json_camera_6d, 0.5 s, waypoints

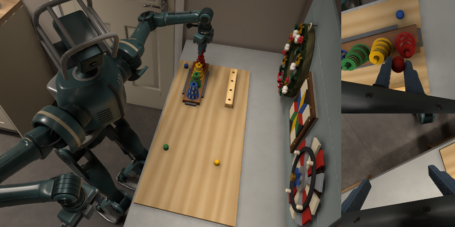R -260 320 873, 0 63 78, 47 -68 56, 110. L 166 -330 1497, -1 63 78, 65 -58 48, 23. Base. Camera 1121, 0 -63 -78
{"right": {"position": [-0.260, 0.320, 0.873], "rotation": [-0.880, -0.371, 0.296, 0.475, -0.683, 0.555], "gripper": 0.110}, "left": {"position": [0.166, -0.330, 1.497], "rotation": [-0.757, -0.512, 0.405, 0.653, -0.583, 0.484], "gripper": 0.023}, "base": [0.000, 0.000, 0.000]}

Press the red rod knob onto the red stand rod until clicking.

{"right": {"position": [-0.260, 0.320, 0.873], "rotation": [-0.880, -0.371, 0.296, 0.475, -0.683, 0.555], "gripper": 0.110}, "left": {"position": [0.168, -0.343, 1.517], "rotation": [-0.757, -0.514, 0.403, 0.654, -0.587, 0.477], "gripper": 0.000}, "base": [0.000, 0.000, 0.000]}
